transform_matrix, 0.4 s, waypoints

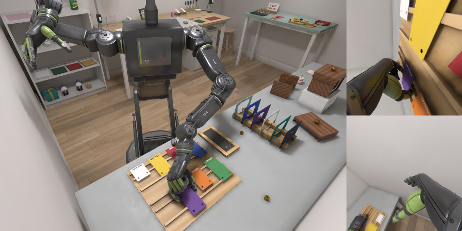R 352 -366 408, 61 47 -64, 56 -83 -7, 96, tips 15 -12 123, 21 106 124, 4 106 125, -13 107 122, -28 104 102. L 691 35 12, 65 35 -67, -46 89 1, 36, tips 15 -12 124, 15 -82 125, 6 -44 71, -10 -40 63, -21 -39 57. Base. Camera 1058 -84 683, -76 14 -63, 18 98 1
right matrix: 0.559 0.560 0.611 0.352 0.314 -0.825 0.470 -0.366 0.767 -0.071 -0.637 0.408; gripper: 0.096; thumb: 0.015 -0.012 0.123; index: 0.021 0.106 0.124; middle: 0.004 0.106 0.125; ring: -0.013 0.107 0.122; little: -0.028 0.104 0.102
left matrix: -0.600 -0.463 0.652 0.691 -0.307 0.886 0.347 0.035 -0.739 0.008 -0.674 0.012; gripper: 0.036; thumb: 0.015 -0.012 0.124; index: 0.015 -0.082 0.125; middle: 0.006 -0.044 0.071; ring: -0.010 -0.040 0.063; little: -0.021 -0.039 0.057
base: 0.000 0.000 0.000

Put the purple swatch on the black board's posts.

right matrix: 0.567 0.550 0.613 0.351 0.314 -0.833 0.456 -0.367 0.761 -0.066 -0.645 0.407
left matrix: -0.603 -0.459 0.653 0.673 -0.310 0.889 0.338 0.048 -0.735 0.002 -0.678 0.052; gripper: 0.021; thumb: 0.015 -0.014 0.124; index: 0.015 -0.079 0.125
